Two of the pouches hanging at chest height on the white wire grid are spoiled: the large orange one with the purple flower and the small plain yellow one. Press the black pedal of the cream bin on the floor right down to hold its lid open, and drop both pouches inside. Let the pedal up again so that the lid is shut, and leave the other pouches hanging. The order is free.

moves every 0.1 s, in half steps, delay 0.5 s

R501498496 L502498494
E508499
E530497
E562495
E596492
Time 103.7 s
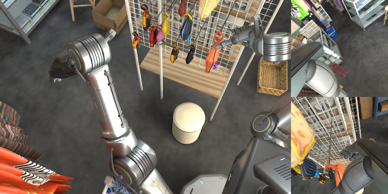C563 R563690410432564534563529572114t518487647i525624648m505625649r485625645l467623622e665658379 L436664356500600500589500454114t518513647i525376648m505376649r485375645l467377622e479674290

E624489
E644487
E652487
E649487
E633489
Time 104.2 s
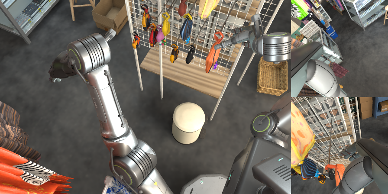C563 R563690410432564534563529572114t518487647i525624648m505625649r485625645l467623622e665658379 L436664356500600500589500454114t518513647i525376648m505376649r485375645l467377622e479674290

E608491
E573494
hold
hold
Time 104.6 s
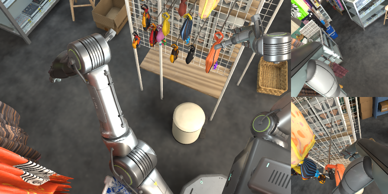C563 R563690410432564534563529572114t518487647i525624648m505625649r485625645l467623622e665658379 L436664356500600500589500454114t518513647i525376648m505376649r485375645l467377622e479674290

hold
hold
hold
hold
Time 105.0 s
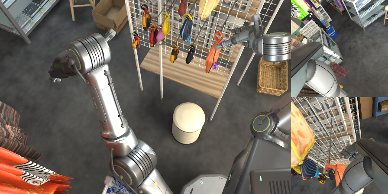C563 R563690410432564534563529572114t518487647i525624648m505625649r485625645l467623622e665658379 L436664356500600500589500454114t518513647i525376648m505376649r485375645l467377622e479674290

hold
E499492
E496469
E493437
E489403
E486379
E485369
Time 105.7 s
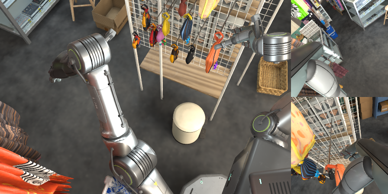C563 R563690410432564534563529572114t518487647i525624648m505625649r485625645l467623622e665658379 L436664356500600500589500454114t518513647i525376648m505376649r485375645l467377622e479674290

E485376
E488399
E492434
hold
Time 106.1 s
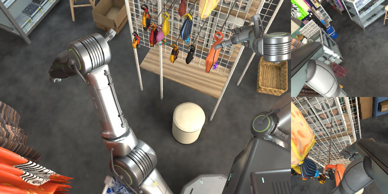C563 R563690410432564534563529572114t518487647i525624648m505625649r485625645l467623622e665658379 L436664356500600500589500454114t518513647i525376648m505376649r485375645l467377622e479674290

hold
hold
hold
hold
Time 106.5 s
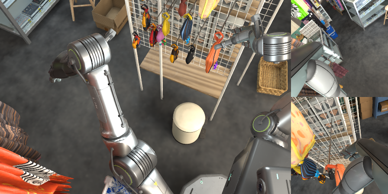C563 R563690410432564534563529572114t518487647i525624648m505625649r485625645l467623622e665658379 L436664356500600500589500454114t518513647i525376648m505376649r485375645l467377622e479674290

hold
R505498486496500504500 L507480489502500502500
R510500473489500509500 L513456483504502506500
R521506456481502514500 L524424472509502509500
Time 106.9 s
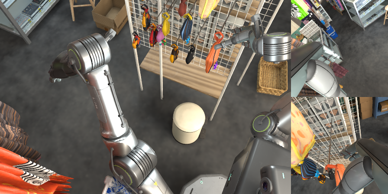C563 R563690410432564534563529572114t518487647i525624648m505625649r485625645l467623622e665658379 L436664356500600500589500454114t518513647i525376648m505376649r485375645l467377622e479674290

R528510444473506516500 L533402463511502511500
R527520442469512516500 L541390455511502511500
R520526446467516513500 L542386451511504513500
R506532455467518511500 L544388448513504513500
R495536462465520509500 L544390448513504513500
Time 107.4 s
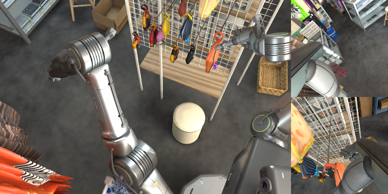C563 R563690407429563532562535570114t518487647i525624648m505625649r485625645l467623622e666661380 L437659354498600501588502453114t518513647i525376648m505376649r485375645l467377622e480671289

R486540469465520509500 L546390448513504513500
R484540473465522509500 L550392448513504511500
R480540476467522509500 L556392445513504513500
R480540476467522509500 L558396443513504511500
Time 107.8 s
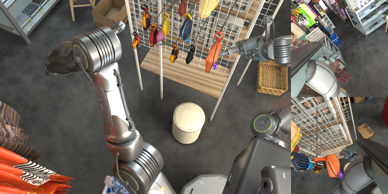C563 R567694399426562527564551558114t518487647i525624648m505625649r485625645l467623622e669663381 L444642348491599508587511452114t518513647i525376648m505376649r485375645l467377622e484661284

R478538476468520507500 L556404443513504511500
R478534478472518506500 L550412444511504511500
R480528481476514506500 L542428453509504509500
R485522485482512503500 L535442461507504508500
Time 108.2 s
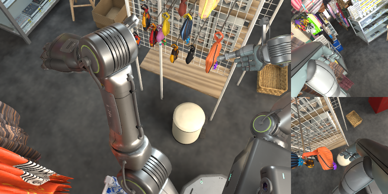C563 R564701395426563524566564539114t518487647i525624648m505625649r485625645l467623622e666661381 L451625341485598515585520451114t518513647i525376648m505376649r485375645l467377622e490651278

R491514489488508503500 L524464476
hold
hold
hold
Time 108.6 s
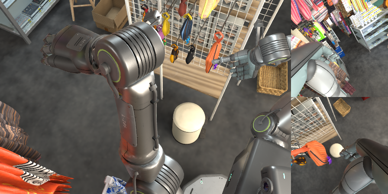C563 R561707391426564522567571521114t518487647i525624648m505625649r485625645l467623622e663658382 L458610333479595521582529451114t518513647i525376648m505376649r485375645l467377622e496642272

hold
hold
hold
L503498492
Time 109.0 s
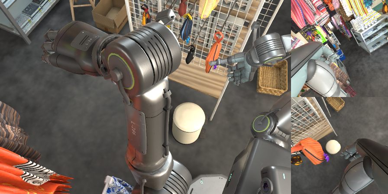C563 R559709390426564521567573515114t518487647i525624648m505625649r485625645l467623622e662658382 L461606331478595523581531451114t518513647i525376648m505376649r485375645l467377622e499640270

R502496494 L503498490
R501496492 L503498490
hold
R502496494
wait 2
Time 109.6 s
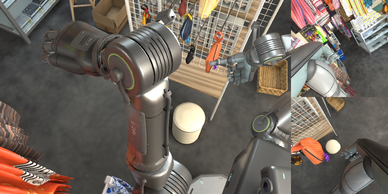C563 R559709390426564521567573515114t518487647i525624648m505625649r485625645l467623622e662658382 L461606330478595523581531451114t518513647i525376648m505376649r485375645l467377622e498640270

hold
E491509
E467532
E433564
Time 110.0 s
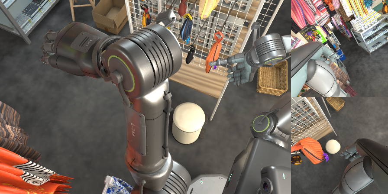C563 R559709390426564521567573515114t518487647i525624648m505625649r485625645l467623622e662657381 L461606330478595523581531451114t518513647i525376648m505376649r485375645l467377622e498640270

E400596
E376620
E366630
E371625
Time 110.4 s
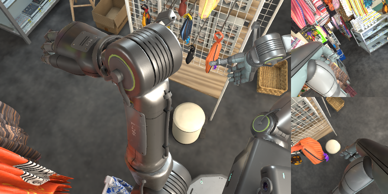C563 R559709390426564521567573515114t518487647i525624648m505625649r485625645l467623622e662657381 L461606330478595523581531451114t518513647i525376648m505376649r485375645l467377622e498640270

E392604
E426571
hold
hold
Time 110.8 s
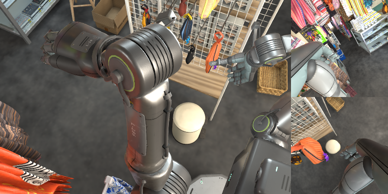C563 R559709390426564521567573515114t518487647i525624648m505625649r485625645l467623622e662657381 L461606330478595523581531451114t518513647i525376648m505376649r485375645l467377622e498640270

hold
hold
hold
hold
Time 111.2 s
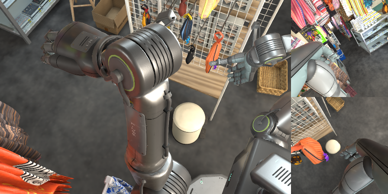C563 R559709390426564521567573515114t518487647i525624648m505625649r485625645l467623622e662657381 L461606330478595523581531451114t518513647i525376648m505376649r485375645l467377622e498640270

hold
R501500496 L502500494
R501504496e499510509 L502506494e499508502
R502512497e499518509 L502512494e499516502
R502522497e499528509 L501522496e502524501
R501530498e498536506 L502530497e502532501
R501538496e498542503 L502538497e503542499
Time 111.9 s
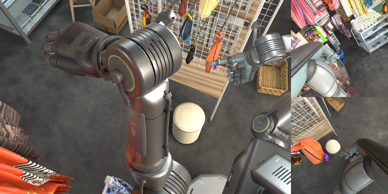C563 R559709390426564521567573515114t518487647i525624648m505625649r485625645l467623622e662657381 L461606330478595523581531451114t518513647i525376648m505376649r485375645l467377622e498640270

R501546496e497548505 L503548495e499550502
R501554496e497556508 L502556494e492560504
R501562496500500500500e496562514 L502564494e486568507
R499564497e496564514 L501564496e488568507
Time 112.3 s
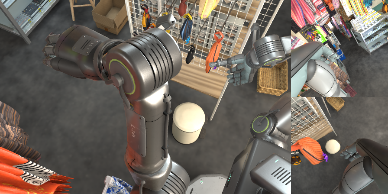C563 R560712390426564521567573515114t518487647i525624648m505625649r485625645l467623622e662661382 L461609330478595523581531451114t518513647i525376648m505376649r485375645l467377622e497643270

R499562497e498562511 L501564496e495564504
R502558497e498562506 L501560496e501560503
R503556495e498560503 L503558495e502558501
R503554495e498558503 L503556492e502558501
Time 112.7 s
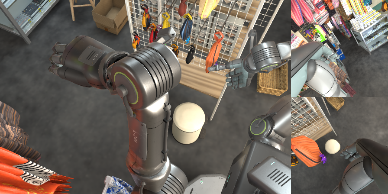C563 R559720390426564521567573515114t518487647i525624648m505625649r485625645l467623622e662669383 L461617330478595523581531451114t518513647i525376648m505376649r485375645l467377622e496652270

R501554496e496558502 L502556494e502558501
R499556497e498558503 L502556494e502558501
R499558497e497558505 L501558496e502558501
R501558496e497560505 L502560497e502558501
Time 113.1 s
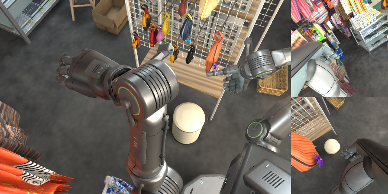C563 R559730390426564521567573515114t518487647i525624648m505625649r485625645l467623622e662679383 L461627330478595523581531451114t518513647i525376648m505376649r485375645l467377622e495662271

R502556497e498560503 L503558495e502560501
R502556497e498560503 L503558495e502560501
R502558497e497560505 L502558494e502560501
R501558496e498560503 L501558496e502560501
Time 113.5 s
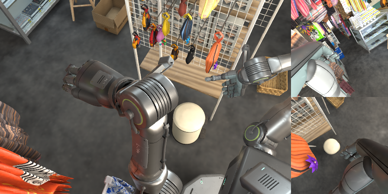C563 R559740390426564521567573515114t518487647i525624648m505625649r485625645l467623622e662688383 L461637330478595523581531451114t518513647i525376648m505376649r485375645l467377622e495671271

R501556496e498558503 L501556496e502558501
R499554497e498556503 L501554496e502556501
R502552497e498556503 L502554494e502556501
R502556497e497558505 L503556495e502558501
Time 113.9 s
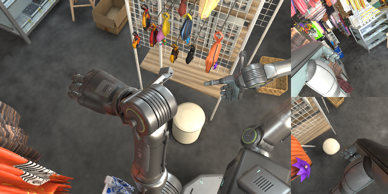C563 R560749390426564521567573515114t518487647i525624648m505625649r485625645l467623622e662697383 L461646330478595523581531451114t518513647i525376648m505376649r485375645l467377622e495681271

R502556497e498558503 L502556497e502560501
R499554497e498556503 L502556497e502558501
R499556497e497558505 L501558496e501558503
R499558497e497560505 L501560496e501560503
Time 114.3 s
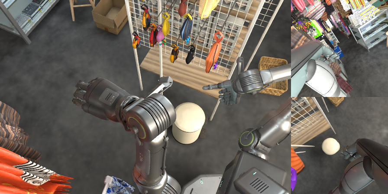C563 R559758390426564521567573515114t518487647i525624648m505625649r485625645l467623622e662706383 L461655330478595523581531451114t518513647i525376648m505376649r485375645l467377622e495690271

R501560496e497562505 L501562496e502560501
R502560497e498562503 L501560496e502560501
R502558497e498562503 L502560494e502560501
R502558497e498560503 L503558495e502560501
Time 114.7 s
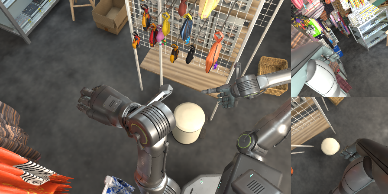C563 R559767390426564521567573515114t518487647i525624648m505625649r485625645l467623622e662715383 L461664330478595523581531451114t518513647i525376648m505376649r485375645l467377622e495699271

R501556496e498560503 L503558495e502560501
R499558497e498560503 L502558497e501560503
R499556497e498558503 L501558496e499560502
R501556498e498558503 L501558496e499560502
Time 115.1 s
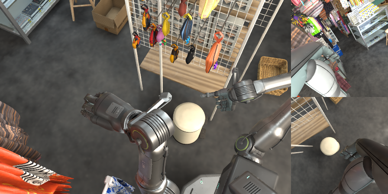C563 R559777390426564521567573515114t518487647i525624648m505625649r485625645l467623622e662725383 L461674330478595523581531451114t518513647i525376648m505376649r485375645l467377622e495708271

R502558497e498560503 L501558496e502560501
R502556497e498560503 L501556496e502558501
R502554497e498558503 L502554497e502558501
R499554497e498556503 L502554497e502556501
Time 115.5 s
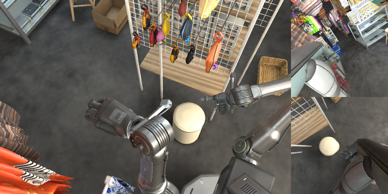C563 R559787390426564521567573515114t518487647i525624648m505625649r485625645l467623622e662735383 L461683330478595523581531451114t518513647i525376648m505376649r485375645l467377622e495718271

R499554497e498556503 L502554497e502556501
R499552497e497556501 L501554496e502556501
R502546497e499552497 L501548496e509548497
R502538497e501548491 L502538494e519538493
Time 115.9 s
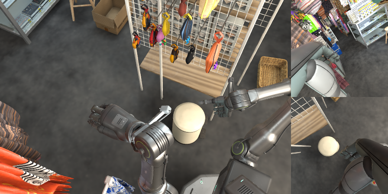C563 R560796390426564521567573515114t518487647i525624648m505625649r485625645l467623622e662744383 L461693330478595523581531451114t518513647i525376648m505376649r485375645l467377622e495727271

R502528497e500538493 L502528494e518530495
R501520498e499526497 L503520495e511522498
Re497514501 Le503514499
hold
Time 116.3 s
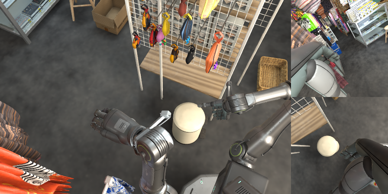C563 R559803390426564521567573515114t518487647i525624648m505625649r485625645l467623622e662750383 L461700330478595523581531451114t518513647i525376648m505376649r485375645l467377622e495734271

hold
hold
L501500496
R501502496 L501504496e499506502
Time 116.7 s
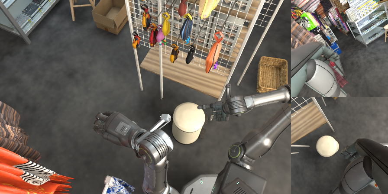C563 R560808390426564521567573515114t518487647i525624648m505625649r485625645l467623622e662757382 L462705330478595523581531450114t518513647i525376648m505376649r485375645l467377622e498739270

R501510496e499514502 L501512496e499514502
R501522496e499524502 L501522496e499526502
R501534498e498538503 L501534496e502538501
R501546498e498550506 L502546497e496550502
R501558498e497558512 L502558497e487564505
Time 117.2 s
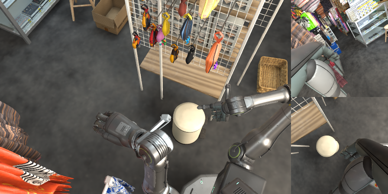C563 R559809390426564521567573515114t518487647i525624648m505625649r485625645l467623622e662758382 L461706330478595523581531451114t518513647i525376648m505376649r485375645l467377622e498740270

R499562497e497560512 L502564497e484568509
R499564497e498562511 L499564497e488566507
R499558497e498560506 L499562497e496562502
R502556497e498558503 L501558496e502558501
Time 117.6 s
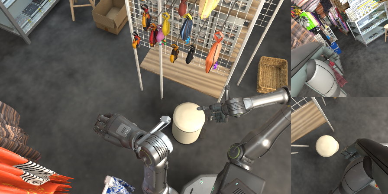C563 R559814390426564521567573515114t518487647i525624648m505625649r485625645l467623622e662762382 L461710330478595523581531451114t518513647i525376648m505376649r485375645l467377622e497745270

R502554497e498558503 L503556495e502558501
R502556497e498560503 L502556497e502558501
R501554498e498558503 L502554497e502558501
R501556498e497558505 L501556496e502556501
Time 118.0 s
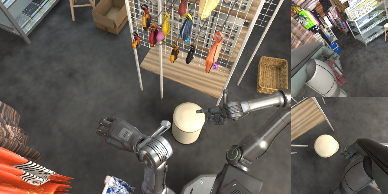C563 R559824390426564521567573515114t518487647i525624648m505625649r485625645l467623622e661772383 L461721330478595523581531451114t518513647i525376648m505376649r485375645l467377622e495755271

R499558497e497558505 L501558496e502558501
R499560497e498560503 L501560496e502560501
R499560497e498560503 L502560497e502560501
R501558498e498562503 L502560497e502560501
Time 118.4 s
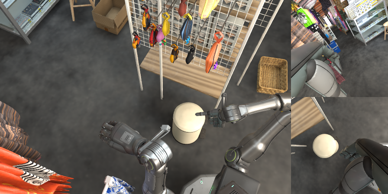C563 R560833390426564521567573515114t518487647i525624648m505625649r485625645l467623622e662781383 L461730330478595523581531451114t518513647i525376648m505376649r485375645l467377622e495764271

R501558498e498562503 L502560497e502560501
R501556498e499560502 L502558497e500562500
R499558497e498560503 L501560496e499560502
R501558496e499560502 L501558496e499560502
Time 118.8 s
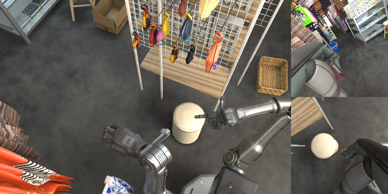C563 R559843390426564521567573515114t518487647i525624648m505625649r485625645l467623622e661791383 L461739330478595523581531451114t518513647i525376648m505376649r485375645l467377622e495774271

R502558497e498560503 L501558496e499560502
R501556498e498560503 L501558496e499560502
R501558498e498560503 L502558497e501560503
R501556498e499558502 L502556497e502560501
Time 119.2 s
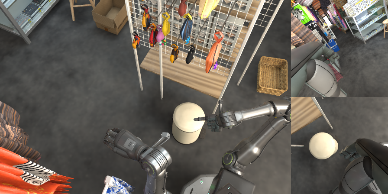C563 R559851390426564521567573515114t518487647i525624648m505625649r485625645l467623622e661798384 L461748330478595523581531451114t518513647i525376648m505376649r485375645l467377622e495781271

R499550497e499554497 L501550498e508552498
R501538498e501548491 L502540497e519540493
R501526498e500534493 L501528496e518528495
L501514496
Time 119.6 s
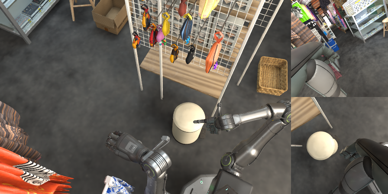C563 R560861390426564521567573515114t518487647i525624648m505625649r485625645l467623622e662810383 L461758330478595523581531451114t518513647i525376648m505376649r485375645l467377622e495793271

hold
hold
R499500497
hold
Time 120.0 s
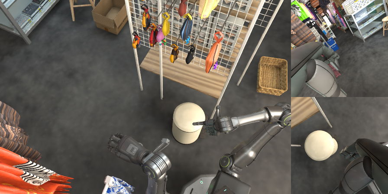C563 R560869390426564521567573515114t518487647i525624648m505625649r485625645l467623622e662817382 L461766330478595523581531450114t518513647i525376648m505376649r485375645l467377622e498800270

hold
R499500497498500499500 L504498498502500501500
R493500500491500499500 L513492499503502509500
R484502502482500498500 L522484503505502518500
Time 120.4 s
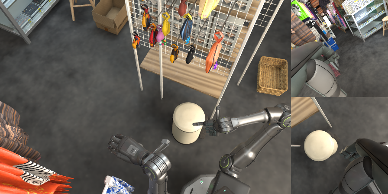C563 R560869390426564521567573515114t518487647i525624648m505625649r485625645l467623622e662818382 L461766330478595523581531451114t518513647i525376648m505376649r485375645l467377622e498800269

R474504507471500497500 L537472506507504529500
R466506508461500498500 L550466507509506537500
R463506509453502498500 L559464509511508544500
R460508509451502498500 L565470507512510547500
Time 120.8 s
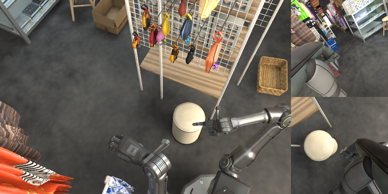C563 R559869390426564520567573514114t518487647i525624648m505625649r485625645l467623622e661818382 L462766330477594524581532451114t518513647i525376648m505376649r485375645l467377622e498801270

R462508510451502498500 L567476504514512548500
R466510511451502498500 L571482502515512546500
R471512512452502496500 L570490499518512546500
R473512511452500496500 L572496498519514544500
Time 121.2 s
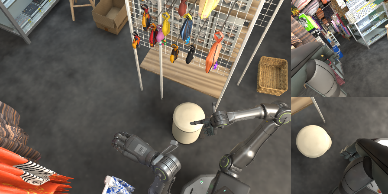C563 R555871390427568507568573500114t518487647i525624648m505625649r485625645l467623622e656819389 L468761331461587529572548450114t518513647i525376648m505376649r485375645l467377622e495805274

R479514510450500495500 L569506494520514542500
R482514509450500495500 L567512490521516541500
R486514510450500495500 L568520488522518539500
R490514508451498498500 L565528486525518538500
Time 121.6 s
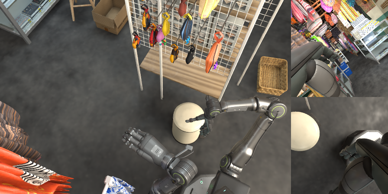C563 R549872391428569489569569479114t518487647i525624648m505625649r485625645l467623622e650821397 L478757333442572539553569451114t518513647i525376648m505376649r485375645l467377622e491812280

R494512506451498498500 L561538481525520538500
R499514504451498498500 L555546479526522537500
R502512504451496498500 L549554477527524535500
R506510502451496498500 L543562476528526531500
